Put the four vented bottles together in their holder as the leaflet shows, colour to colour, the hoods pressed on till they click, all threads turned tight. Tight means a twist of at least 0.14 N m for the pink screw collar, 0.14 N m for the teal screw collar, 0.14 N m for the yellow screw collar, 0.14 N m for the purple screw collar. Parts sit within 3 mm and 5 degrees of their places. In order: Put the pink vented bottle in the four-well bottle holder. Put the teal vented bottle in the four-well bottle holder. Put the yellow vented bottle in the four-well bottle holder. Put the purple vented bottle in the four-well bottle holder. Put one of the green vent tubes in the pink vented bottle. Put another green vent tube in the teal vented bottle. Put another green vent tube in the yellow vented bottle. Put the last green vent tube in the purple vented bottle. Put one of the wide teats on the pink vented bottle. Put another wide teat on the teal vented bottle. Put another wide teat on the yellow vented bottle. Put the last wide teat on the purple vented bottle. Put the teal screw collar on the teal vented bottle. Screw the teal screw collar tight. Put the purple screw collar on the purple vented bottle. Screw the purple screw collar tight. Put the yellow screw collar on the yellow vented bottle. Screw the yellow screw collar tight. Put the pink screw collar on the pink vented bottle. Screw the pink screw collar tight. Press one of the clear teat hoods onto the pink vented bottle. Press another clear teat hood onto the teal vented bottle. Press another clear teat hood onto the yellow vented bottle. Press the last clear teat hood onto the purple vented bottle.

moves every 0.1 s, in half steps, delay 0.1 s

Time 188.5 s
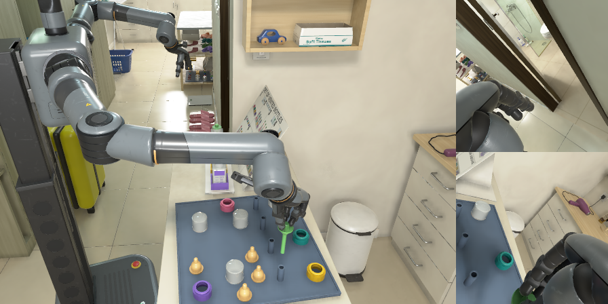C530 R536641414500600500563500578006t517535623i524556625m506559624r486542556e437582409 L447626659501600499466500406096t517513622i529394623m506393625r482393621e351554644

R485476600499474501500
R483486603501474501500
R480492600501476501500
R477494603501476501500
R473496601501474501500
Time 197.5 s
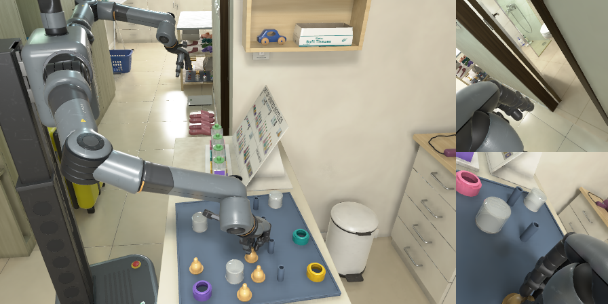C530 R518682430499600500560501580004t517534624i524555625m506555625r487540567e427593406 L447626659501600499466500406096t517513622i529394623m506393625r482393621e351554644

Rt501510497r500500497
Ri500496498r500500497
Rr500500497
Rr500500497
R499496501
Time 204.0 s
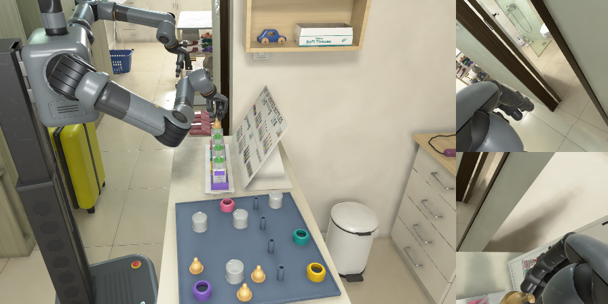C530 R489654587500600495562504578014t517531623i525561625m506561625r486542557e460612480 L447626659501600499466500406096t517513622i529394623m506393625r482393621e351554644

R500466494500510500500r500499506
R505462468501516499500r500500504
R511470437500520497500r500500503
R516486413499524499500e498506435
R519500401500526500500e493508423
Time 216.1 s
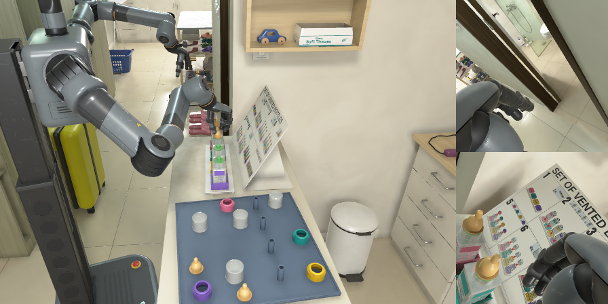C530 R493647543500600501577499564024t516527623i525567624m506567624r487540566e453612442 L447626659501600499466500406096t517513622i529394623m506393625r482393621e351554644

R512518400497528500500e457482430
R512518400499528501500e456476431
R512518400500528500500e453474434
R512518400500528500500
R513518401499528501500
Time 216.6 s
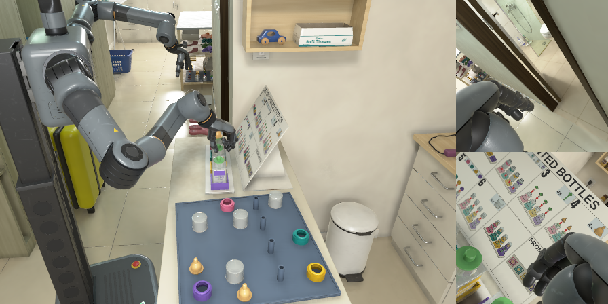C530 R496652515500600501591500541025t516526623i525567624m506567624r487540566e441607422 L447626659501600499466499406096t517513622i529394623m506393625r482393621e351554644

R512518400499528501500
R512518400497528500500
R513518398497528500500
R513518401500528500500e460458464
R512518400500528500500
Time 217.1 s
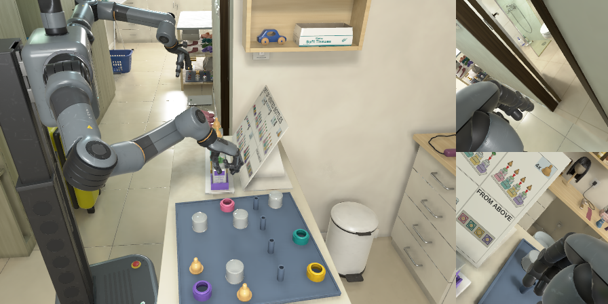C530 R500657487500600500599500516025t516526623i525567624m506567624r487540566e428598408 L447626659501600499466499406096t517513622i529394623m506393625r482393621e351554644

R513518398499528501500
R513518398499530501500
R512518400497528500500
R512518400497528500500e472472485
R513518398500528500500e475476488
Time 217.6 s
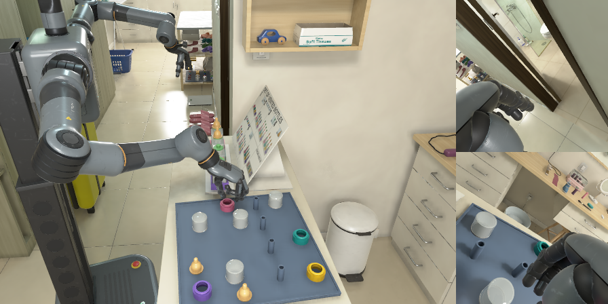C530 R504661459499600500599501489025t516526623i525567624m506567624r487540566e418588401 L447626659501600499466499406096t517513622i529394623m506393625r482393621e351554644

R513518398500528500500e478482491
R513518398497528500500
R513518401497528500500
R512518400500528500500
R512518400500528500500e490502498
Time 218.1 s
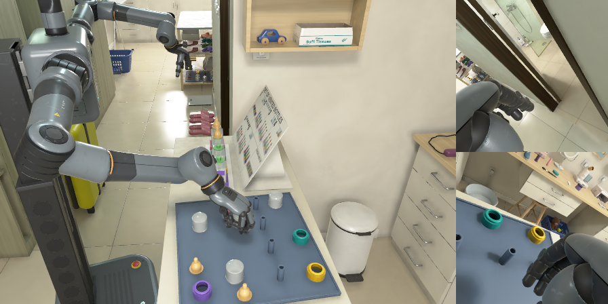C530 R507666431499600500593501463025t516526623i525567624m506567624r487540566e411584399 L447626659501600499466500406096t517513622i529394623m506393625r482393621e351554644

R512520400499530501500e494506500
R512522403497528500500e499510501
R512522411499526499500
R510522424499522499500
R508524445499516501500
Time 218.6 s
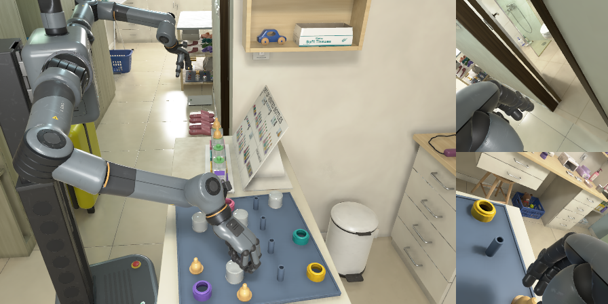C530 R511672405499600500580500440025t516526623i525567624m506567624r487540566e410586399 L447626659501600499466500406096t517513622i529394623m506393625r482393621e351554644

R503522469499512501500
R500512486
hold
hold
hold
R500514500t500504500i500496500m500495500
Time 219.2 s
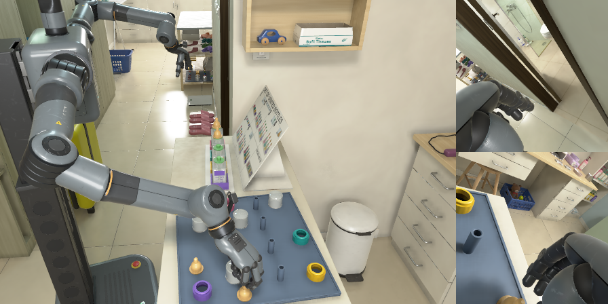C530 R511676399499600499575501434025t516526623i525567624m506567624r487540566e411591400 L447626659501600499466500406096t517513622i529394623m506393625r482393621e351554644

R501526499
R503528500500500497500i500496500m500495500
R501524501t500503500i500496500m500495500
R500514500500500500500t500503500i500496500m500495500
R500504500t500503500i500496500m500495500
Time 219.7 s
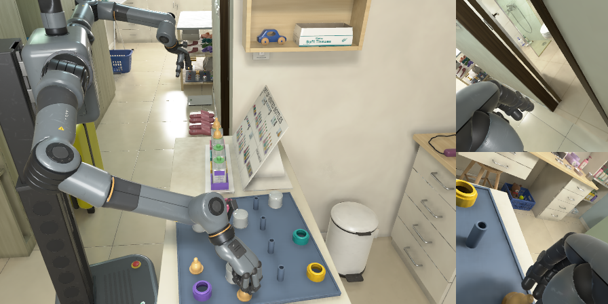C530 R512681399500600499575500434015t516530623i525562624m506561625r487540566e411596401 L447626659501600499466500406096t517513622i529394623m506393625r482393621e351554644

Rt500503500i500495500m500495500
Rt500503500i500495500m500495500
Rt500503500i500495500m500495500
Rt500499500i500495500m500499500
Rt501503499i500499499m500498499
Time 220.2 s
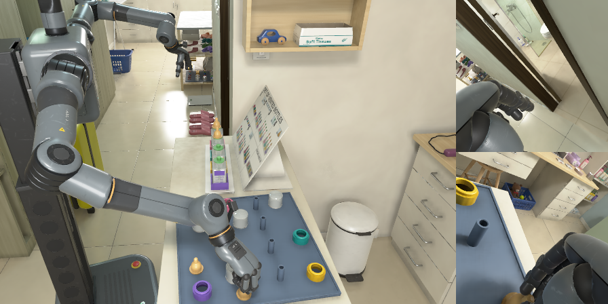C530 R512682399499600499575500434005t517533623i524556625m506554625r487540566e411596402 L447626659501600499466500406096t517513622i529394623m506393625r482393621e351554644

Rt501509497i500498498m500497497r500500498
Rt501511497i500498498r500500497
Rt501509498i500497499r500500497
Rt501507498i500496499m500496499r500500497
Rr500500497
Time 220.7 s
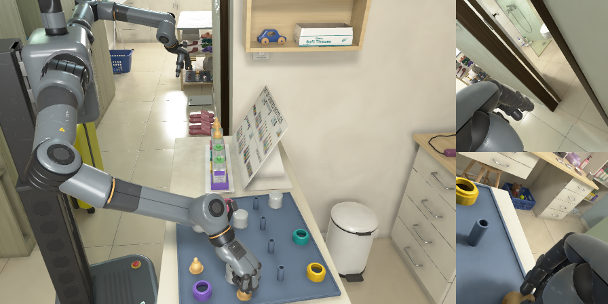C530 R512682399499600499575500434003t517535623i524556624m506554624r487540563e411596402 L447626659501600499466500406096t517513622i529394623m506393625r482393621e351554644

R500496500r500500497
R500480500500496500500
R500460506500490500500r500501497
R502440520500484500500e496440484
R502426537500480500500
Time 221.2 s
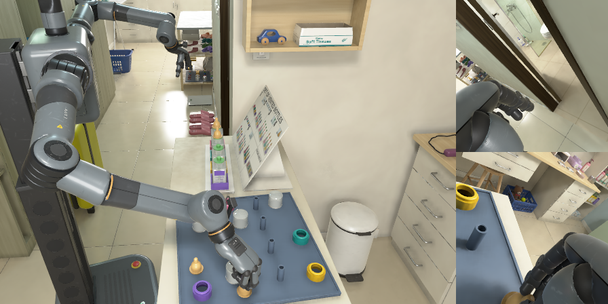C530 R512678399500600499578500437003t517535623i524555624m506553625r487541559e411592400 L447626659501600499466500406096t517513622i529394623m506393625r482393621e351554644

R503428561500476500500t500508498r500501499
R504438582500474500500t500509497i500495498
R507452596500472500500t501511497i500494498m500495497r500501499e517466500
R505468601501474501500r500501499e523474503
R504478605501474501500t501512497m500494497
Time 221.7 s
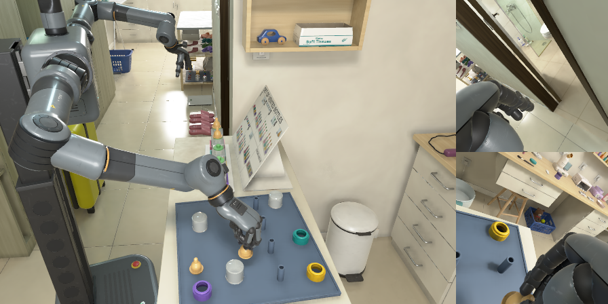C530 R513660417500600499590499456003t517535623i524555624m506553624r487542557e412578398 L447626659501600499466500406096t517513622i529394623m506393625r482393621e351554644

R501484608500474500500
R497488606500474500500i499494498
R495488607501474501500
R494488606501474501500
R492488605500474500500
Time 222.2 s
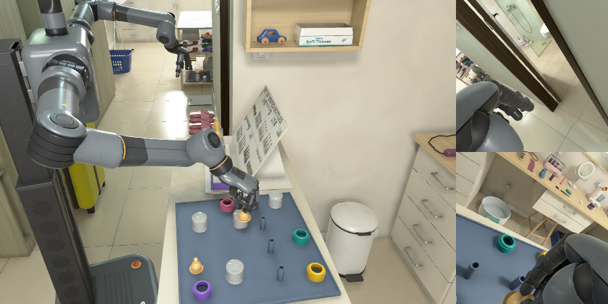C530 R512656447500600499598500480002t517535623i524555625m506553624r486543556e419579400 L447626659501600499466500406096t517513622i529394623m506393625r482393621e351554644

R492488607501472499500
R490488604503472500500
R485488606501474501500
R484488604500474500500e539538529
R481486607500474500500e540540533
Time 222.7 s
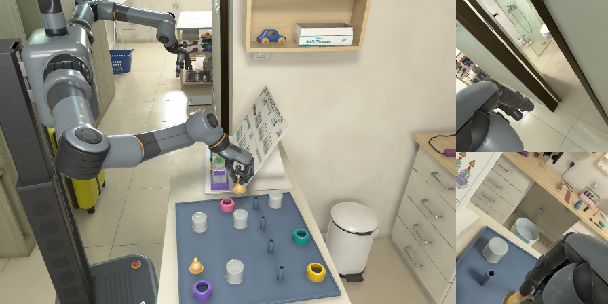C530 R509653476499600499600501505002t517535623i524555625m506553624r486543556e428590406 L447626659501600499466500406096t517513622i529394623m506393625r482393621e351554644

R480486603500474500500e540540536
R478488604501474499500e542538540
R475488604503474500500
R473488604501474501500
R471488603500474500500
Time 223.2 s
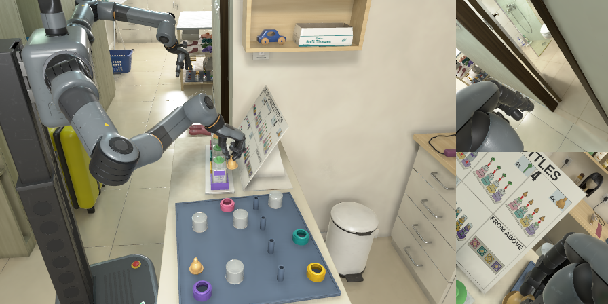C530 R504650505500600499595500530002t517535623i524555625m506553624r486543556e439601417 L447626659501600499466500406096t517513622i529394623m506393625r482393621e351554644

R470490601500474500500
R468492600501474501500
R469494594501474501500
R472500580500478500500
R479506556501484499500
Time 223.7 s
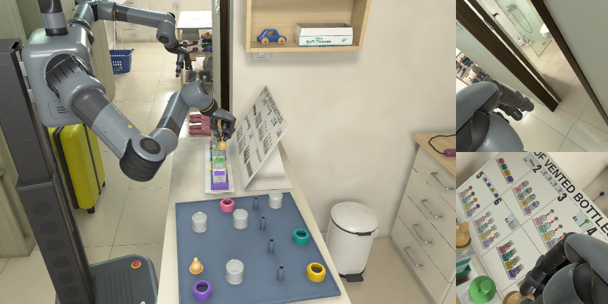C530 R495647533499600498585502553002t517535623i524555625m506553624r486543556e450609434 L447626659501600499466500406096t517513622i529394623m506393625r482393621e351554644

R487512535501490499500
R493508515
hold
R500500500501500501500
hold
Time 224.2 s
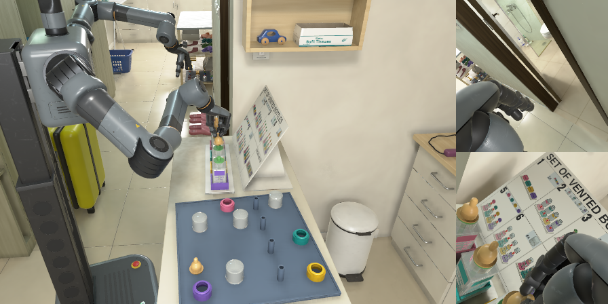C530 R492649542500600498580501560002t517535623i524555625m506553624r486543556e452612440 L447626659501600499466500406096t517513622i529394623m506393625r482393621e351554644

hold
R503502497500500506500e506490500
R504506496497500511500
R503508497497500508500
R500510497
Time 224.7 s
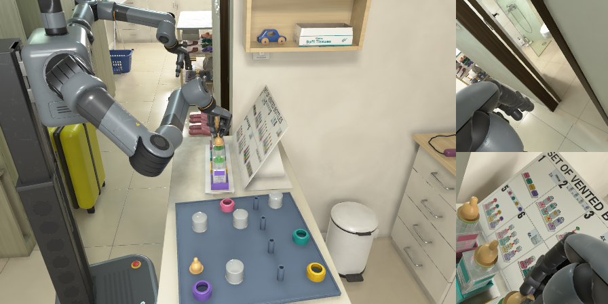C530 R492650542495600498580505560002t517535623i524555625m506553624r486543556e453611440 L447626659501600499466500406096t517513622i529394623m506393625r482393621e351554644

R499512499
R500512500
R500512500
R500510500t501511496m500495498
R500508500
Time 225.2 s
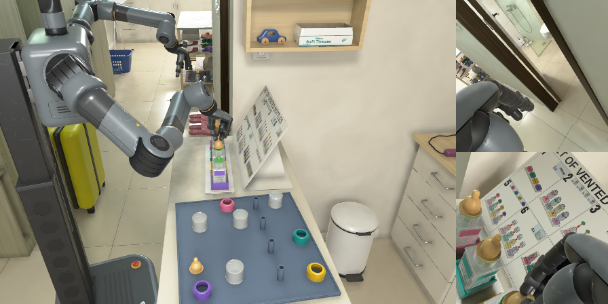C530 R492653542494600497580507560002t517535623i524555625m506553624r486543556e453612440 L447626659501600499466500406096t517513622i529394623m506393625r482393621e351554644

hold
R497502500
hold
R500502500
hold
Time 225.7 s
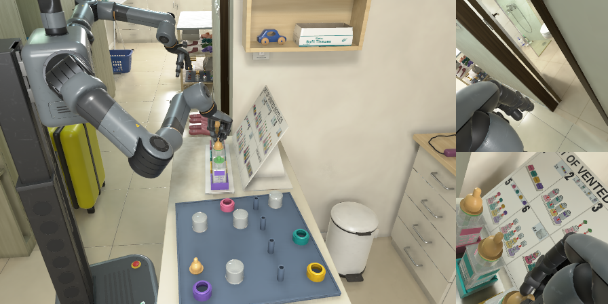C530 R492654542494600497580506560002t517535623i524555625m506553625r486543556e452612440 L447626659501600499466500406096t517513622i529394623m506393625r482393621e351554644

Rt500508497i500495498m500496498
R500500500t500503499i500498499m500499499
Rt500499500i500501500m500501500
Ri500502500m500502500
Rt500499500i500502500m500502500
Rt500498500i500503500m500503500
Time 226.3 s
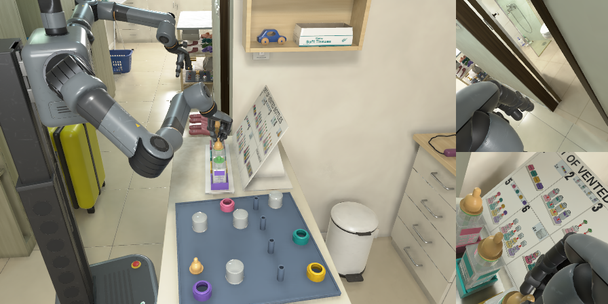C530 R492654542494600497580506560005t516534623i524556625m506555624r486543556e452612440 L447626659501600499466500406096t517513622i529394623m506393625r482393621e351554644

Rt500494500i501507500m500508500r500499502
Rt500491500i501510500m500512500r500499505
R500496500t500494500r500497506
R499480499499504499500t500498500m500505500r500498506
R501462496499508499500r500499505
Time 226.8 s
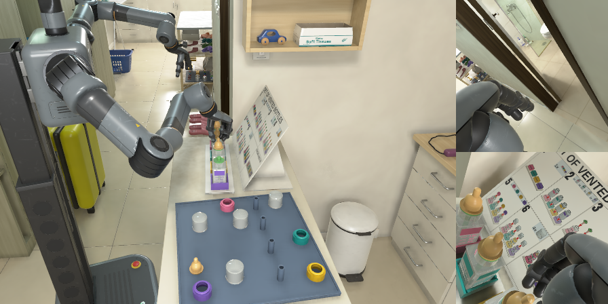C530 R492654542494600497580506560024t516526623i525566624m506567624r487541561e452612440 L447626659501600499466500406096t517513622i529394623m506393625r482393621e351554644

R509450478501512499500
R518448455500516500500r500500502
R525466428499518499500
R531488409499520499500
R529506400499522499500e463472433
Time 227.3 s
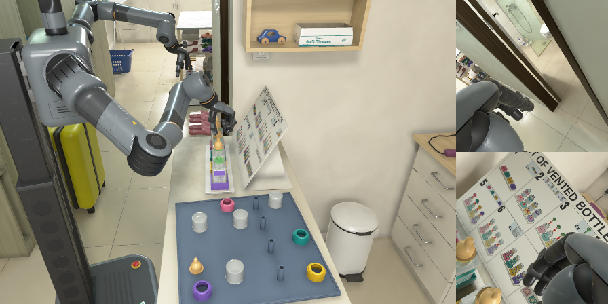C530 R496643532495600498587505549025t516526623i525568624m506568624r487540566e452608434 L447626659501600499466499406096t517513622i529394623m506393625r482393621e351554644

R524518401499520499500e459470434
R520524400499520499500e453470437
R515526403499522499500
R510528401499522499500
R506528400499520499500
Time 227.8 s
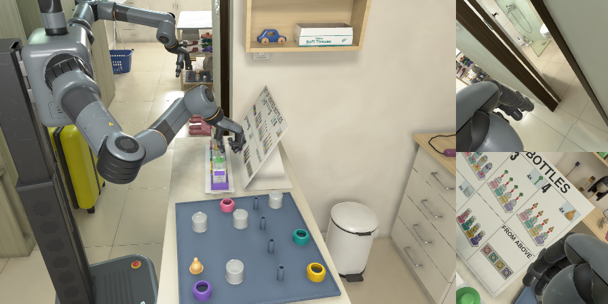C530 R502647505496600498595504531025t516526623i525568624m506568624r487540566e440600416 L447626659501600499466499406096t517513622i529394623m506393625r482393621e351554644

R502528401499520499500
R498528402499520499500
R492528402499520499500e450446462
R486528402499522499500
R481530402500522500500
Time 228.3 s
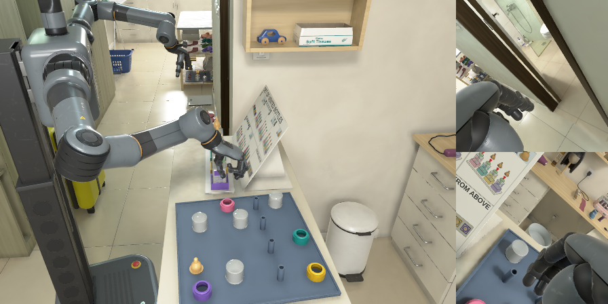C530 R502655477497600498599503512025t516526623i525568624m506568624r487540566e425588404 L447626659501600499466499406096t517513622i529394623m506393625r482393621e351554644

R476530403500520500500
R472528405499520499500
R466530405499522499500
R461530407499522499500
R458530410499520499500
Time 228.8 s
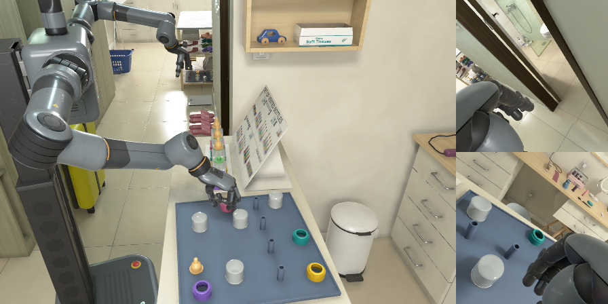C530 R496662450498600499600502492025t516526623i525568624m506568624r487540566e410577398 L447626659501600499466499406096t517513622i529394623m506393625r482393621e351554644

R455530413499520499500
R452532413500522500500e426510499
R453532423500520500500e436512503
R459532434499516499500e443512505
R471528456499512499500
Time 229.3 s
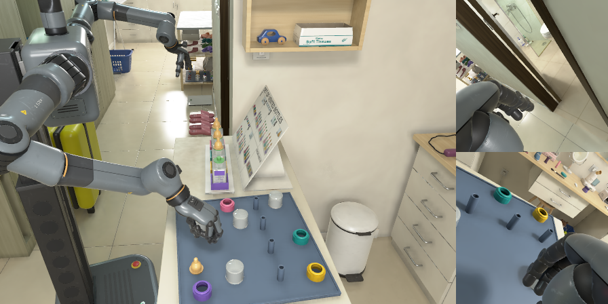C530 R483671427499600499596501472025t516526623i525568624m506568624r487540566e389580396 L447626659501600499466500406096t517513622i529394623m506393625r482393621e351554644

R482522476500510500500
R492514489
hold
hold
hold
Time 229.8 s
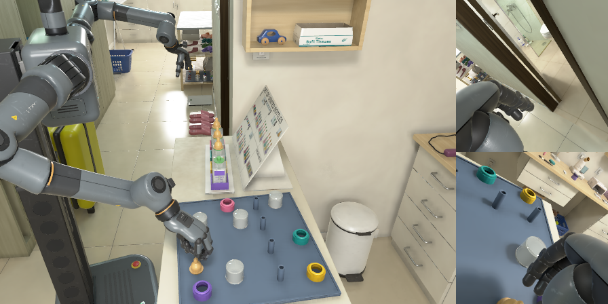C530 R479676420499600499594500466025t516526623i525568624m506568624r487540566e383583397 L447626659501600499466500406096t517513622i529394623m506393625r482393621e351554644

R499512501t500502500i500498500m500498500
R499526501t500504500i500496500m500495500
R500530500i500496500
R499526501t500503500i500495500m500495500
R497514500t500503500i500495500m500495500
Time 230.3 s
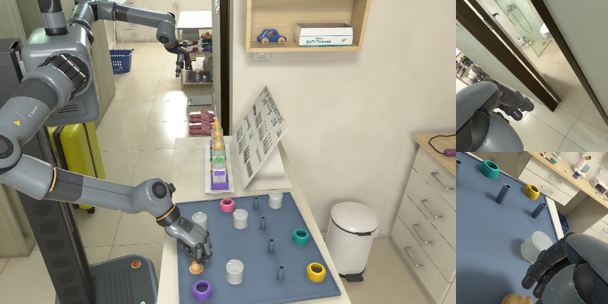C530 R479681420499600499594500466017t517530623i525564625m506563624r487540566e384587398 L447626659501600499466500406096t517513622i529394623m506393625r482393621e351554644

R500504500t500503500i500495500m500495500
Rt500503500i500495500m500495500
Rt500503500i500495500m500495500
Rt500503500i500495500m500495500
Rt500501500i500495500m500497500
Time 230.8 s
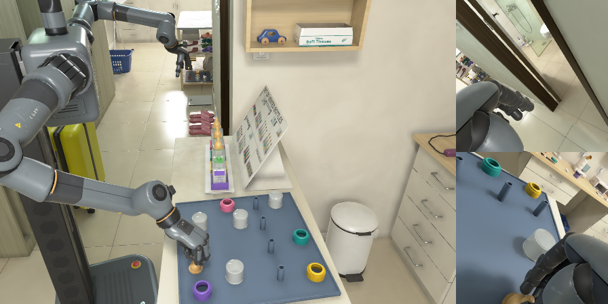C530 R479682420499600499594500466006t517533623i524556625m506556625r487540566e384589398 L447626659501600499466500406096t517513622i529394623m506393625r482393621e351554644

Rt500502499i500499499m500499499
Rt501508498i500498499m500497498r500501498
Rt501512496i500497498m500496497r500500497
Rt501508498m500497498r500500497
Rt501507498i500495498m500495498r500500497
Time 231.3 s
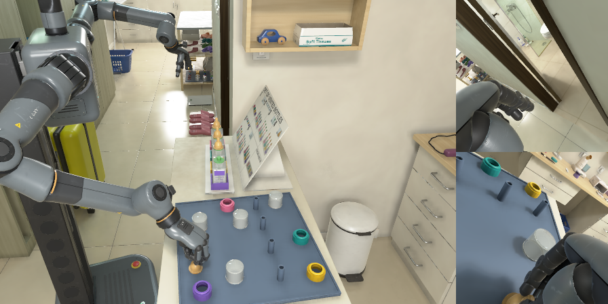C530 R479682420499600499594500466003t517536623i524555624m506555624r487540564e383589398 L447626659501600499466500406096t517513622i529394623m506393625r482393621e351554644

Rr500500497
R500496500r500500497
R504484504500494500500m500496498r500500497
R511470514500488500500
R529462533500482500500t500508498i500496499r500501498e534466489
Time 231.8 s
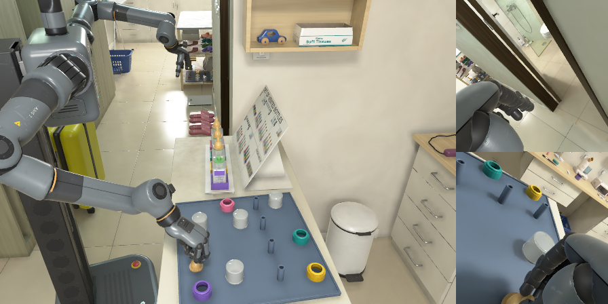C530 R479680421499600499595500468003t517535623i524554624m506554624r487540559e384587398 L447626659501600499466500406096t517513622i529394623m506393625r482393621e351554644

R543460550500478500500e557464490
R553460566500474500500
R554464576500470500500r500501499
R551468582500470500500
R547470583500472500500t500509497i500495498m500495498r500501499
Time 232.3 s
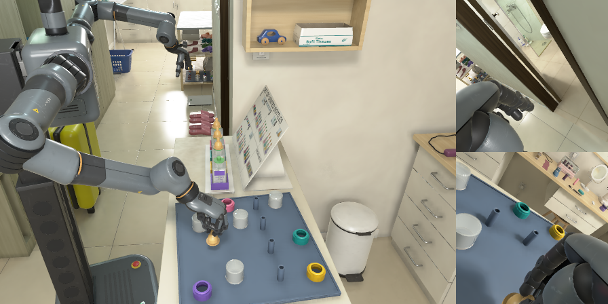C530 R492670437500600499600500492003t517535623i524555625m506554624r487542557e398579396 L447626659501600499466500406096t517513622i529394623m506393625r482393621e351554644

R542470587500470500500t500510497r500501499
R537470590500470500500t500512496i500494498m500494497
R529470591500472500500
R524470591501472501500t501512496m500493497
R517470592503470500500
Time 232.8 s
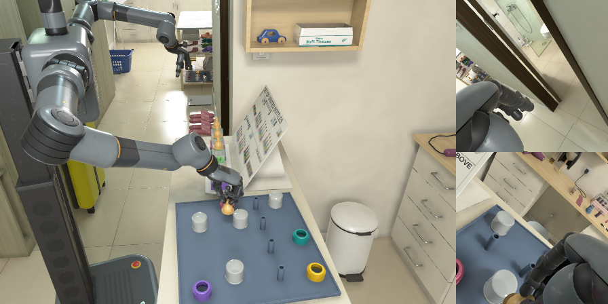C530 R502662462499600498598501519002t516536623i524554624m506554624r486543556e417576400 L447626659501600499466500406096t517513622i529394623m506393625r482393621e351554644

R510470596501470499500
R502470598500470500500t501510497i500495498m500494497
R495470596500470500500t501511497
R490472596501470499500t501512496i500494498m500493497
R486474595501472499500t500508498i500497499m500495498
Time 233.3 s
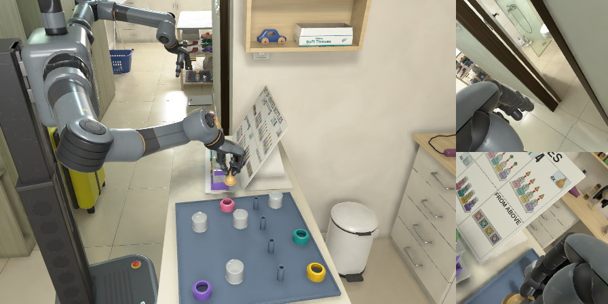C530 R503654488500600498589501546002t517536623i524554624m506554625r486543556e429584405 L447626659501600499466500406096t517513622i529394623m506393625r482393621e351554644

R477474594501472501500
R471476591501472501500
R470482584500472500500
R470490573500476500500
R476498553501482501500
